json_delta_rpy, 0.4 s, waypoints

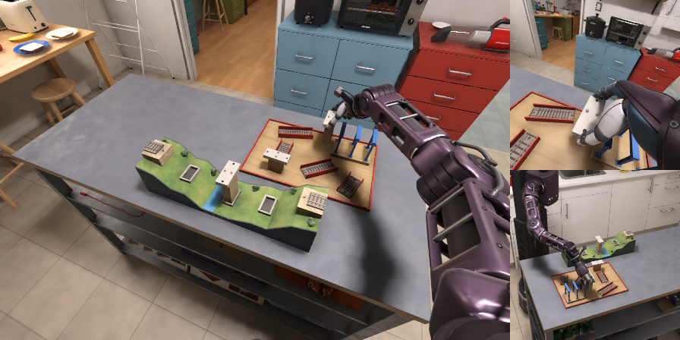R 678 -381 129, 29 37 -88, 79 -61 0, 71, tips 12 0 105, 20 84 106, 5 83 106, -8 34 49, -18 34 44. Base. Head -12 49. Camera 128 -20 603, 64 -14 -76, -21 -98 0

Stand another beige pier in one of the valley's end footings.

{"arm": {"position": {"x": -56.2, "y": 66.1, "z": 57.9}, "rotation": {"roll": 0.2, "pitch": -0.1, "yaw": 0.7}, "grip": 0.70, "thumb": {"thumb_x": 0.5, "thumb_y": 21.2, "thumb_z": 0.1}, "index": {"index_x": -0.7, "index_y": -10.3, "index_z": 2.5}, "middle": {"middle_x": 0.0, "middle_y": -13.2, "middle_z": -0.2}, "ring": {"ring_x": -0.6, "ring_y": 0.9, "ring_z": -0.8}, "little": {"little_x": -0.1, "little_y": 1.4, "little_z": -1.2}}, "base": {"forward": 0.0, "left": 0.1, "turn_left": 0.0}, "head": {"pan": -0.1, "tilt": 0.0}}
